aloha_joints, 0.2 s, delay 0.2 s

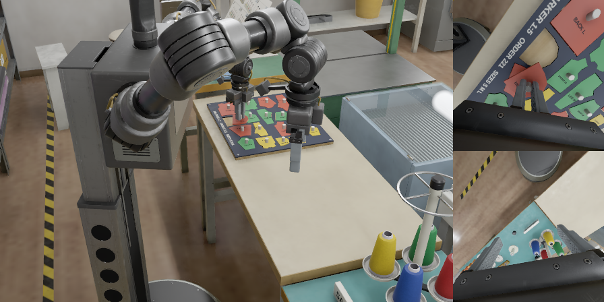R joints 147 37 -124 115 -76 41 167, 439 -295 434, 0 0 -100, 13 99 0, 110. L joints 79 93 -109 124 -64 -16 78, 253 528 65, 0 0 -100, 63 78 0, 11. Torso joints 781. Base. Camera 384 -1244 1033, -9 84 -54, 100 10 -1
[1.375, 1.626, -1.902, 2.161, -1.117, -0.272, 1.363, 0.10, 2.566, 0.648, -2.166, 2.013, -1.326, 0.716, 2.920, 1.00, 0.781, 0.000, 0.000, 0.000]

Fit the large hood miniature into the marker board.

[1.408, 1.742, -1.975, 2.077, -1.054, -0.234, 1.413, 0.00, 2.566, 0.647, -2.166, 2.012, -1.326, 0.716, 2.920, 1.00, 0.781, 0.000, 0.000, 0.000]
